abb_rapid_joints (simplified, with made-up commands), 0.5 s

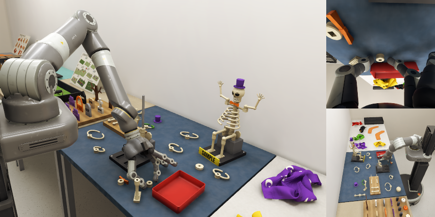R joints -53 66 -42 137 -50 -10 76, 407 -98 25, 12 -51 -85, 99 16 5, 36, tips 0 -31 175, 30 124 157, 0 29 178, -30 124 157. Torso joints 834. Base. Camera -13 -755 636, 54 76 -37, 82 -56 5
MoveAbsJ [-53.1,65.8,-41.6,136.5,-50.5,-10.5,76.0], v10, fine, tool0;
g_MoveTo 36.2;
Set_thumb [0.0,-30.7,175.4];
Set_index [30.3,124.5,157.1];
Set_middle [0.0,28.8,178.0];
Set_ring [-30.3,124.3,157.2];
Set_torso [834.3];
Set_base [0.0,0.0,0.0];

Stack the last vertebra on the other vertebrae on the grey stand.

MoveAbsJ [-53.2,65.9,-41.6,136.5,-50.3,-10.7,76.0], v10, fine, tool0;
g_MoveTo 5.6;
Set_thumb [0.0,-24.1,175.5];
Set_index [30.3,124.4,157.2];
Set_middle [0.0,20.0,177.2];
